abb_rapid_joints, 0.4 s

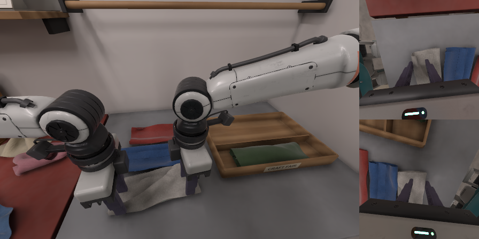R joints 118 15 -111 108 113 -71 -19, 370 -22 36, 0 0 -100, -97 -24 0, 42. L joints 102 45 -93 131 99 -88 9, 324 148 35, 0 0 -100, 97 23 0, 43. Torso joints 208. Base. Camera 157 0 412, 80 0 -60, 0 -100 0
T_ROB_R: MoveAbsJ [117.6,15.1,-110.9,108.1,112.6,-70.7,-19.4], vmax, fine, tool0;
T_ROB_R: g_MoveTo 41.9;
T_ROB_L: MoveAbsJ [101.8,44.9,-93.4,130.7,99.3,-88.1,8.5], vmax, fine, tool0;
T_ROB_L: g_MoveTo 42.6;
Set_torso [208.3];
Set_base [0.0,0.0,0.0];

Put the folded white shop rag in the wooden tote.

T_ROB_R: MoveAbsJ [116.4,15.0,-111.7,108.5,111.1,-69.6,-18.9], vmax, fine, tool0;
T_ROB_L: MoveAbsJ [100.4,44.3,-94.6,130.2,97.6,-87.6,8.9], vmax, fine, tool0;
